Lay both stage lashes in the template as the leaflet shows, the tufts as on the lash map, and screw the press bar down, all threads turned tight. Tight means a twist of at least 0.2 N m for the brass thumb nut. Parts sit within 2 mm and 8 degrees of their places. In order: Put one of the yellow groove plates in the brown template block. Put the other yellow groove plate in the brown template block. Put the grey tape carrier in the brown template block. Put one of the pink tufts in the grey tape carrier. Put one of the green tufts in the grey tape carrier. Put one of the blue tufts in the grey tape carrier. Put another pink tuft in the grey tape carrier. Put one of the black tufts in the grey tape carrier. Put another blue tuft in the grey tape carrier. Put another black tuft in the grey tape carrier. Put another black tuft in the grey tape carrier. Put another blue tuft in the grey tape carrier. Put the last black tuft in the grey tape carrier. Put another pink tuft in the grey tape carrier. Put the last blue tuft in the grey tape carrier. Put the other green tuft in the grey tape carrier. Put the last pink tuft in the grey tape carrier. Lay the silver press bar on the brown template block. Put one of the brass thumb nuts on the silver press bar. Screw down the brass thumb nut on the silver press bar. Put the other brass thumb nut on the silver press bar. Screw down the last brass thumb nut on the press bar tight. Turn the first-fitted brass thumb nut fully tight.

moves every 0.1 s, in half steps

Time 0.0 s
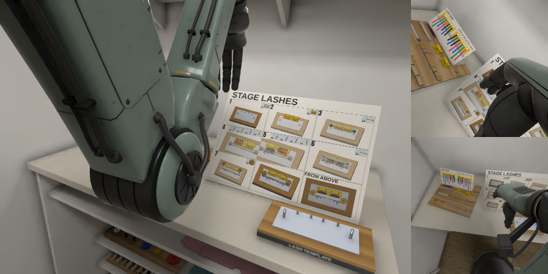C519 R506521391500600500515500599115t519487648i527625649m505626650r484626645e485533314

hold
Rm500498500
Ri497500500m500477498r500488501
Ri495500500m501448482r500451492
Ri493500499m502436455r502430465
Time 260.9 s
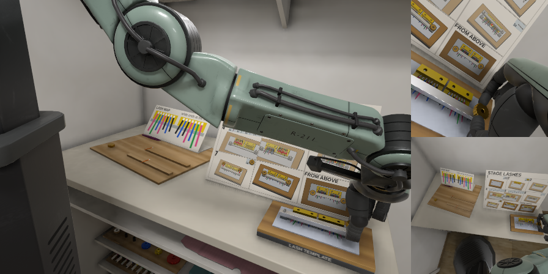C519 R577586359502600503556496583010t522535629i524574631m508554575r487552567e483501342

hold
R499500502
R499502502
R498504499
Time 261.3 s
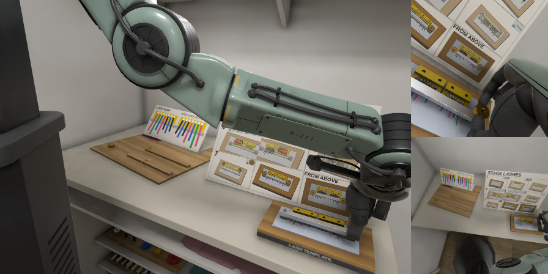C519 R577586359503600503557496582010t522536629i524575631m508554575r487552567e483502342

R498504499
R500504500
hold
hold
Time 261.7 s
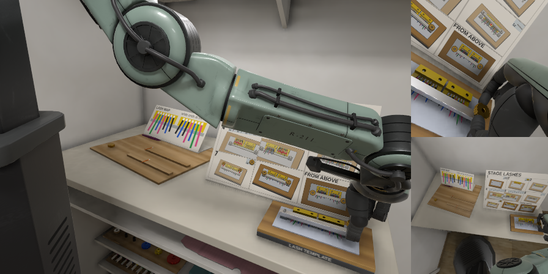C519 R577586359502600503557496582010t522536628i524575631m508554575r487552567e483501342

R498496499
R498492499
R500494500
hold
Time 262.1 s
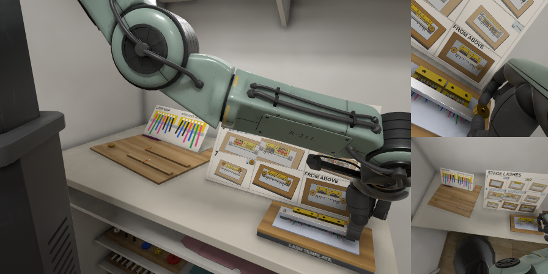C519 R577585359502600503557496582010t522536628i524575631m508554575r487552567e482502342

hold
R499500502499500502500
R497502501
R498504499
hold
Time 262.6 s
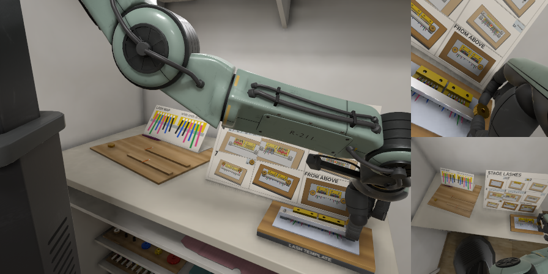C519 R577586359502600503557497582010t522536628i524575631m508554575r487552567e483502342

R500502500t500506497i502492496
R500504500
R499504502
hold
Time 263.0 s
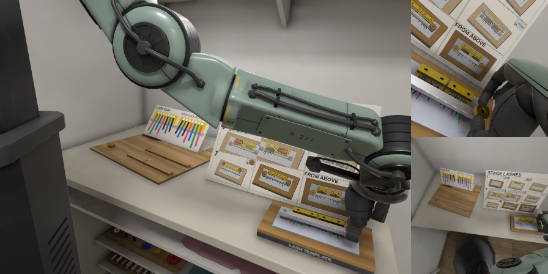C519 R577587359502600503557497582009t522536628i524574631m508554575r487552567e483501342

hold
R499498502
R500500500
R503500499
Rt500505498i500494498
R504500502t500504498i500495498
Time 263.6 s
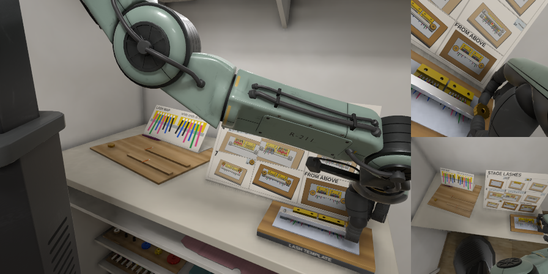C519 R577587359502600503557497582010t522536629i524574631m508554575r487552567e483501342

Rt500505497i500494497
R502502501t500506497i501493497
hold
hold
R502502501500504500500
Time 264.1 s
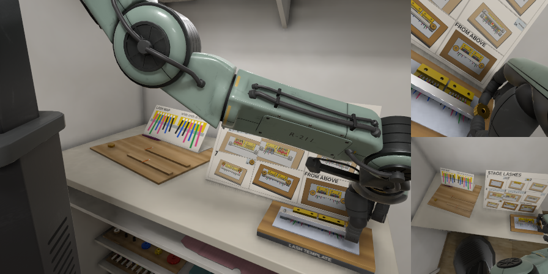C519 R577587359502600503557496582010t522535629i524574630m508554575r487552567e483501342

R502500501500508500500
R502500501498512499500
R502502501498512499500
hold
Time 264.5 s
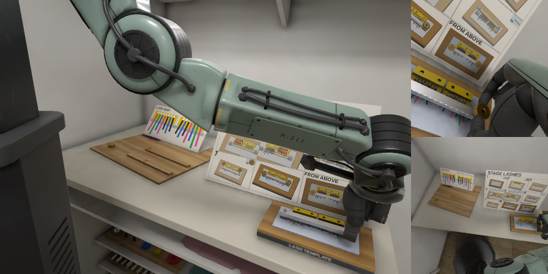C519 R577587359502600502563497578010t522535629i524574630m508554575r487552567e480504343

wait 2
Rt500503499i500496499
Rt499500500i500499500
Rt500499500i500501500
hold
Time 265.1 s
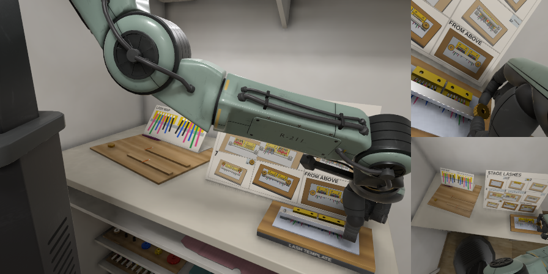C519 R577587359503600502563496578011t522534629i524575631m508554575r487552567e480504343

Rt500499500i500501500
Rt500499500i500501500
Rt500495501i499504500
Rt500495501i499505500
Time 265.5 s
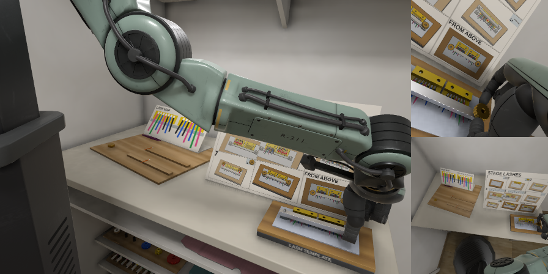C519 R577587359502600502563497578016t522531630i523578631m508554575r487552567e480504343

Rt500496499i499503499
Rt500501499i500502500m500499506r500498505
Rt500503499i500501500m500497509r500496508
Rm500499510r500497509
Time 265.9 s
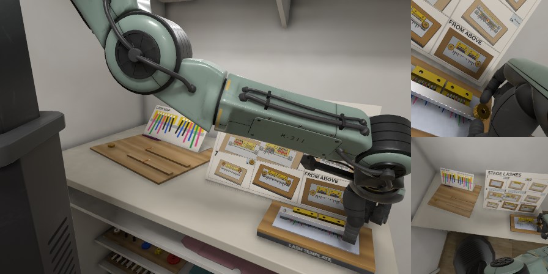C519 R577587359502600502563497578017t522531629i523581631m508552583r487549573e480504343

Rm500500507r500499507
Rm499501505
Rr500500503
R491500504m500500502
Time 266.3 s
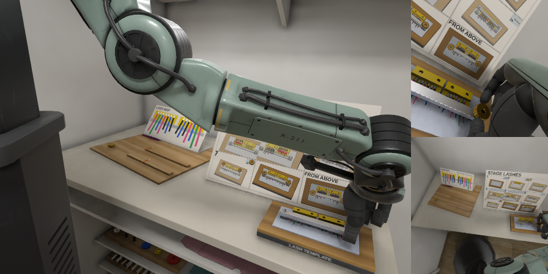C519 R577587359502600502563497577016t522532629i523581631m508553589r487549579e480504343

R479502514499500502500
R470504507
R466502483499500502500
R481502475
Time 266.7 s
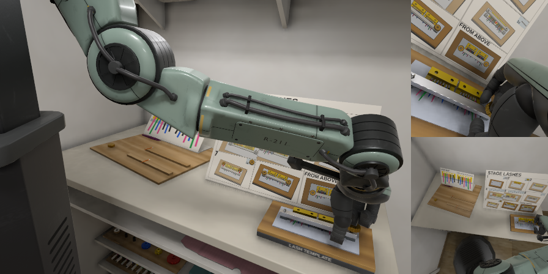C519 R571588358501600502563498577016t522532629i523581631m508552589r487548580e474507344

R512500490
R531498496
R537498485
R531498471
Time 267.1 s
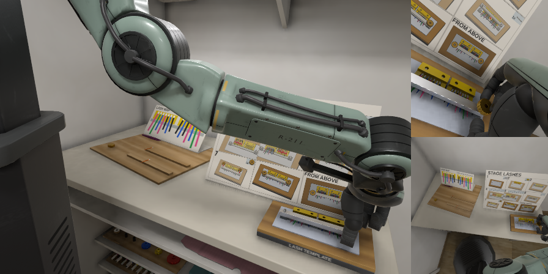C519 R576588356501600501563498578018t522532629i523584631m508552590r487548580e479504342

R514500460
R515500483i500496499
R536498530i500495498
R541498552i500497499
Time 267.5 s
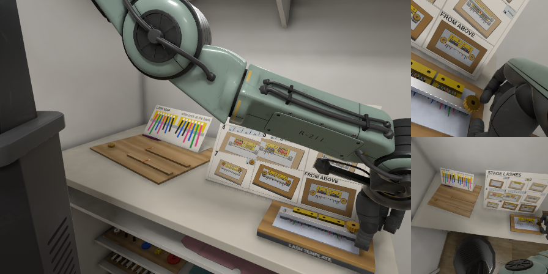C519 R582587357501600502563498578016t522531629i523580630m508552590r487548580e487498341

R505500530i499500500
R471502508i500501500
R458500512t502501500
R463500528t504501500
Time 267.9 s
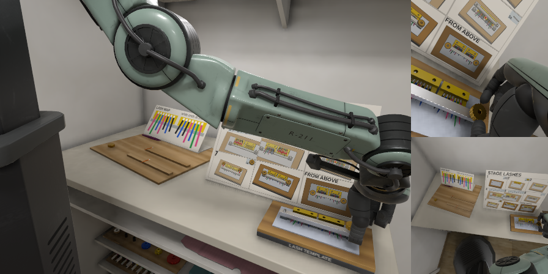C519 R578587359501600502563498578017t519531629i523581630m508552590r487548580e483502343

R480502544t505501499
R487502529
R470502476
R462500442t500501500
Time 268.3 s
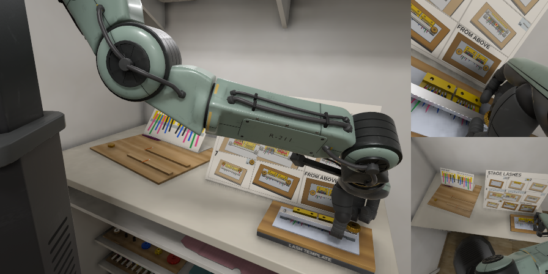C519 R572588360501600501563498578016t524532628i523581630m508552590r487548580e475506345

R491498461t499500500
R522498489
R535500489i500499500
R535500475i499499500
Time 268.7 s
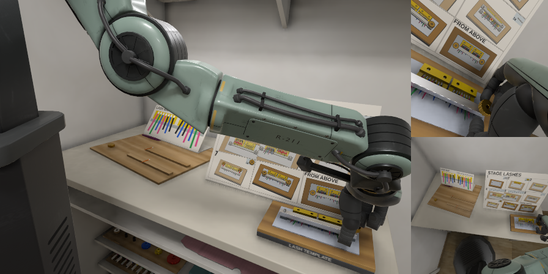C519 R576588357501600502563498578017t523532628i523583631m508552590r487548580e479504342

R520500461i499497500
R512498472
R529496517i500496499
R542498553
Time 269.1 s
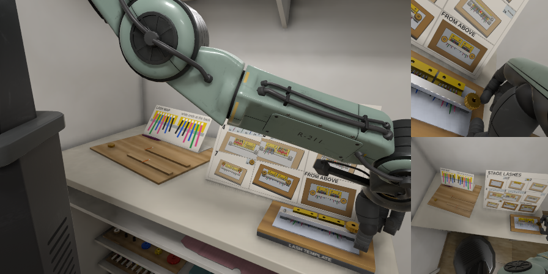C519 R582587356501600502563498577016t523531628i523580630m508552590r487548580e486499340

R514500539i500500499
R478502509i500501500
R460502509
R459500524t503500501
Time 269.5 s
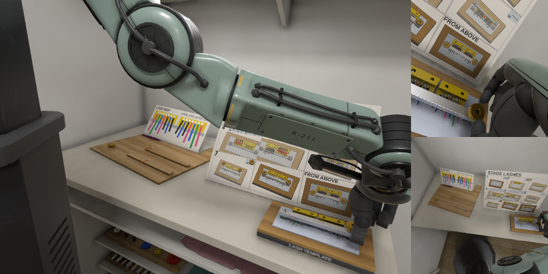C519 R579588359501600502563498578017t519531629i523581630m508552590r487548580e484501343

R474500543t504501500
R489502539
R475504487t502502499
R459502443t500501499
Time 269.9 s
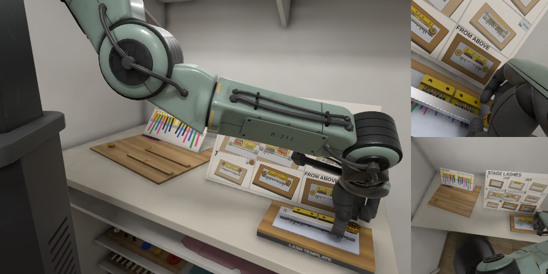C519 R573588361501600501563499578016t524532629i523581630m508552590r487548580e476506345

R483498455t499500500
R515496483
R532498490
R536500478
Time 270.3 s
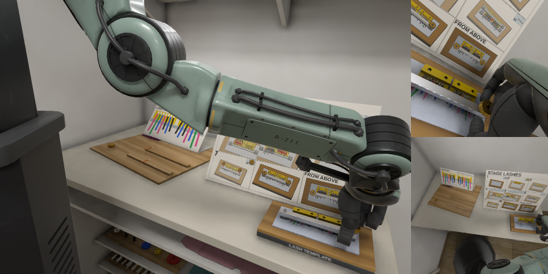C519 R575588357501600502563498578017t522532629i523583631m508552590r487548580e478505343

R524500463
R506498458i500497499
R494498472i500496499
hold
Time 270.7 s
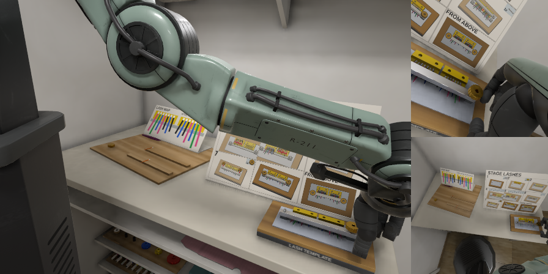C519 R577588350501600502563498577016t522532629i523581630m508552590r487548580e482502339

hold
R501502503i500498500
hold
R503500508
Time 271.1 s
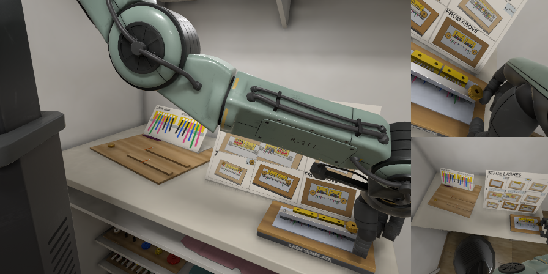C519 R578588350501600502563498577015t522532629i523579630m508552590r487548580e482502339

R525498535
R546498559
R525500544i500501500
R485500512i500502500
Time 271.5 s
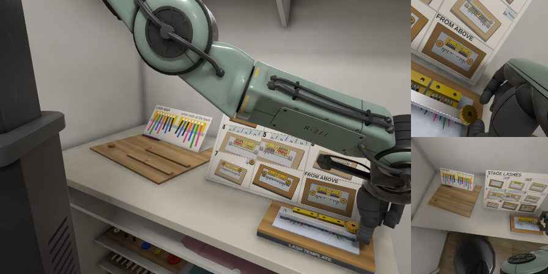C519 R583588359501600501563499577016t520531629i523580630m508552590r487548580e489497342

R460500509
R456500520
R471502539t505500500
R492502543
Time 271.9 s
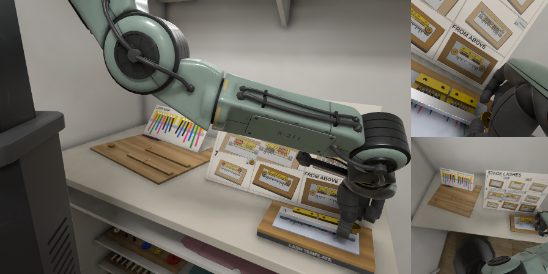C519 R576587364501600502563498578017t523531629i523581630m508552590r487548580e480504345

R481502497t502501499
R458502445
R475498449t499501500
R512496481
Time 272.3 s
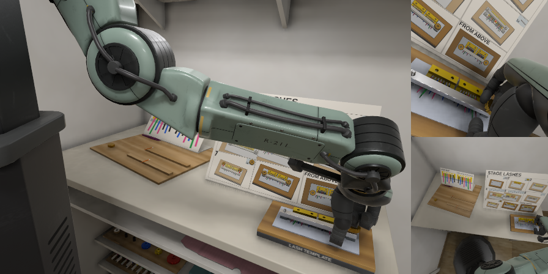C519 R571588357501600502563498578017t523532629i523582631m508552590r487548580e474507343

R533498492t499500500
R539500482
R527500464
R509498460i499497499
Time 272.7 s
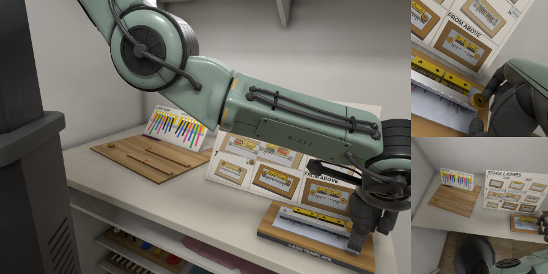C519 R578588353501600501563498578017t523532629i523583631m508552590r487548580e482502341

R519496498
R542498546i500497499
R531498549i500499500
R491502518i500501500
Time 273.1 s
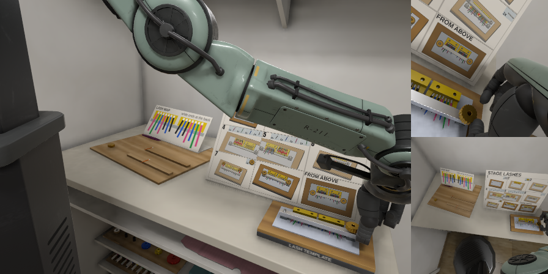C519 R583588359501600501563499577017t521531629i523580630m508552590r487548580e490497342

R465502507
R455500517
R467500535
R487502547t504501499
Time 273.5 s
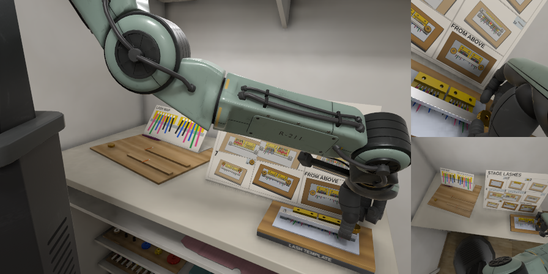C519 R576587363501600502563498578018t522530629i523581630m508552590r487548580e480504344

R484502510t502502499
R459504452
R470500444t499500500
R506496476
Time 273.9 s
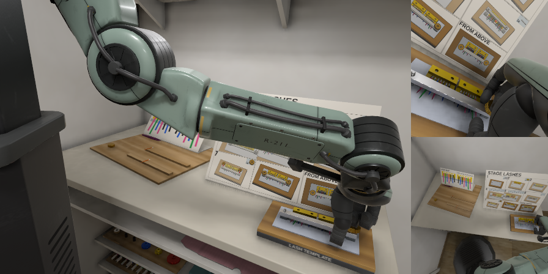C519 R571588357501600502563498578017t523532629i523582631m508552590r487548580e473507343

R530498490
R538500483i500498500
R530500468
R512498459
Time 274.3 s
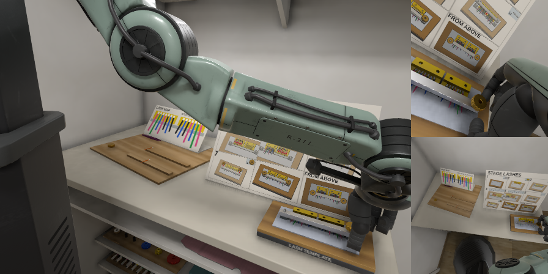C519 R578588354501600501563498578018t522531629i523583631m508552590r487548580e482502341

R516496490i500496499
R538498540
R534498551i500499500
R499502524i500501500
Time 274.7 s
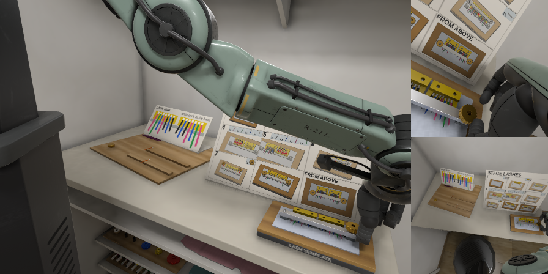C519 R583587359501600501563498578017t521531629i523580630m508552590r487548580e490497342

R468502506
R457500514t502501500
R462502530t504500500
R483502547t505501500
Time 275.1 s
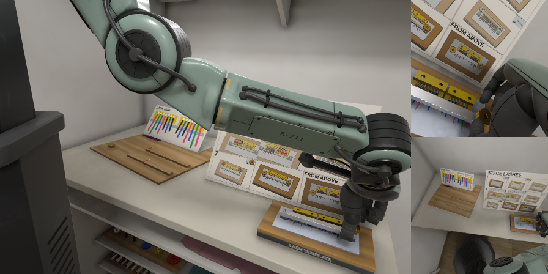C519 R576587362501600502563498578017t522530629i523581630m508552590r487548580e480504344

R486502522t503502499
R465502462
R465500442t500501500
R498498470t499500500
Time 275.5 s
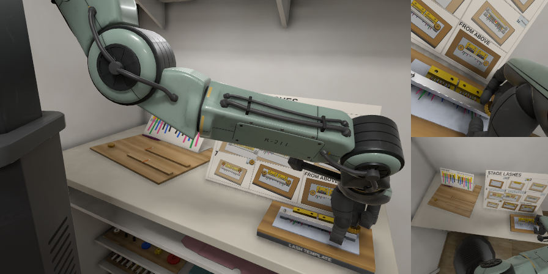C519 R571588357501600502563498577016t524532629i523582630m508552590r487548580e473508343

R525498490
R537500485
R532500472
R515500458
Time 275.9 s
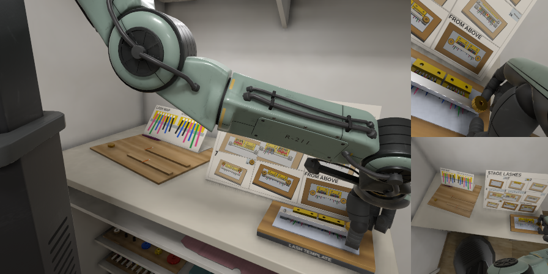C519 R578588354501600501563498578017t523532629i523584631m508552590r487548580e481503341

R499498463i500497499
R494498481i500496499
Ri500497499
Ri500497499
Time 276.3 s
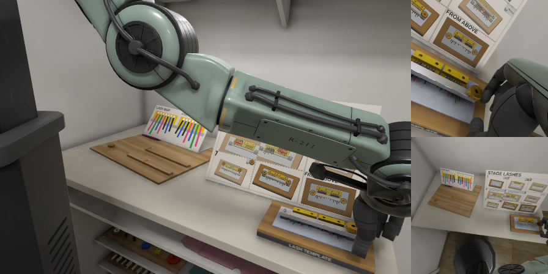C519 R577588350501600502563498577016t523532629i523581630m508552590r487548580e483502339

hold
R511500517i500498500
R536498548
R541498557
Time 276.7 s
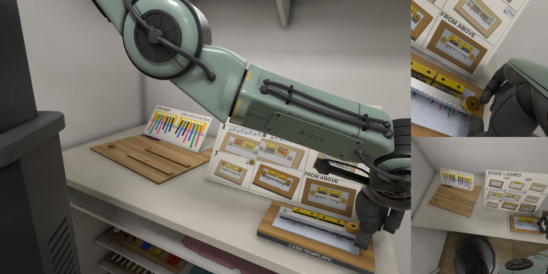C519 R582588357501600502563498578015t523532629i523579630m508552590r487548580e487498341

R505500530i500501500
R471500508i500502500
R458500512t502500500
R463500528t504500500
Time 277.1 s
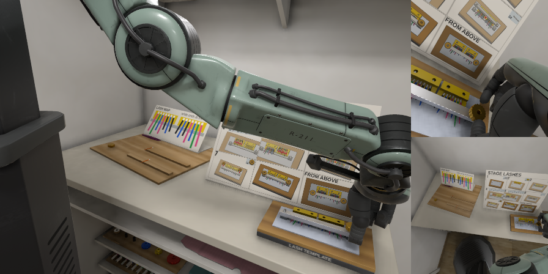C519 R578588359501600502563498578017t520530630i523581630m508552590r487548580e483502343

R479500545
R489502530t503502498
R471502474
R461500440t500501500
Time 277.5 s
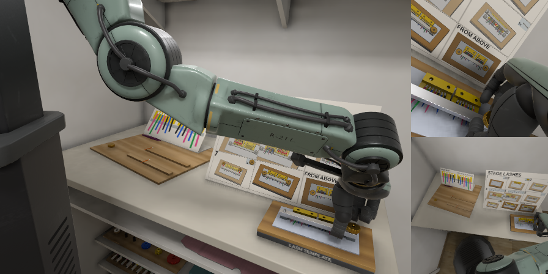C519 R572588360501600501563499578016t524532628i523581630m508552590r487548580e476506345

R489498461t499500500
R522498489
R535500489t499499500
R535500475
